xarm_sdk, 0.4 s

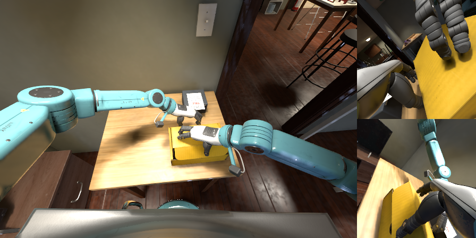R 352 -51 904, 11 21 -97, 46 85 24, 96, tips 19 -14 123, 21 104 125, 4 105 125. L 478 -49 838, -6 -23 -97, -19 96 -21, 54, tips 14 -13 125, 21 -81 125, 4 -81 125. Base. Camera 134 1 1370, 58 1 -81, 1 -100 0
right.set_servo_cartesian([352.5, -50.9, 904.3, 166.1, -0.3, 151.8])
right.set_gripper_position(850)
right.move_thumb(19.1, -13.6, 122.7)
right.move_index(21.0, 104.4, 124.6)
right.move_middle(3.6, 104.8, 125.5)
left.set_servo_cartesian([477.6, -49.0, 837.8, -167.8, -5.9, -170.0])
left.set_gripper_position(475)
left.move_thumb(14.3, -12.6, 124.6)
left.move_index(21.0, -81.0, 125.5)
left.move_middle(4.0, -81.4, 125.5)
base.move(0.0, 0.0, 0.0)

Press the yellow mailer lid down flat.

right.set_servo_cartesian([353.2, -51.6, 886.7, 165.7, 0.0, 152.0])
right.set_gripper_position(764)
right.move_thumb(10.9, -7.7, 124.0)
right.move_middle(3.5, 105.3, 125.4)
left.set_servo_cartesian([477.3, -49.2, 837.7, -167.8, -6.0, -170.0])
left.set_gripper_position(488)
left.move_thumb(16.3, -11.5, 123.6)
left.move_index(21.0, -82.0, 125.5)
left.move_middle(4.0, -81.8, 125.0)
